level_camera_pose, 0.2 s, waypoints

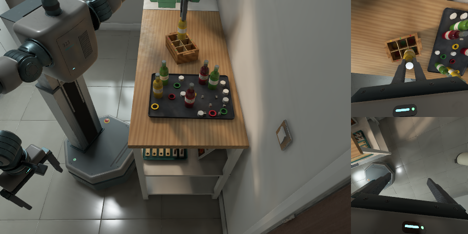R -403 790 289, 0 100 0, -45 0 -90, 128. L 74 788 1312, 0 100 0, 28 0 -96, 24. Base. Camera 1941, 3 80 59, 100 -4 0
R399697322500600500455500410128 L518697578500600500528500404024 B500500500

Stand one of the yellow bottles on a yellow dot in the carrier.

L520696595500600500528500404014
